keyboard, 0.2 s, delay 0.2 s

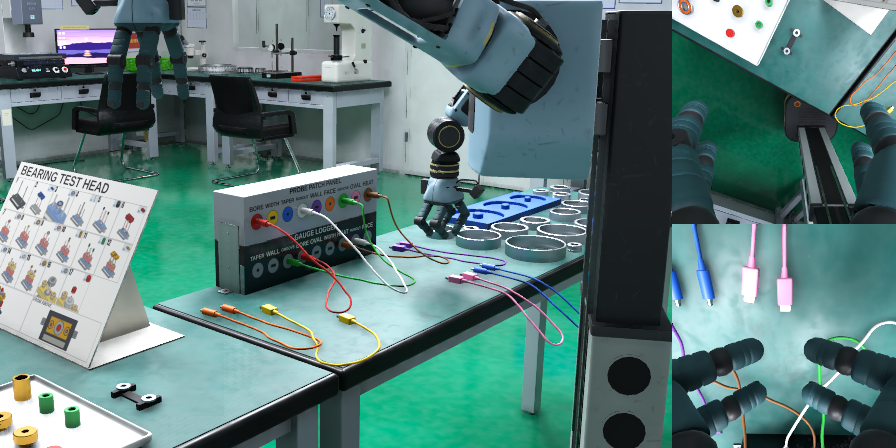R 224 451 1716, 0 100 0, -63 0 -78, 25, tips 19 -20 109, 19 20 109, -19 21 109, -19 -21 109. L -237 96 1095, 0 100 0, 20 0 98, 112, tips 19 66 131, 19 -66 131, -19 -66 131, -19 66 131. Base. Camera 538, 0 24 97, 100 0 0

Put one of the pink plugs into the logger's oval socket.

R> d8 f9 s7
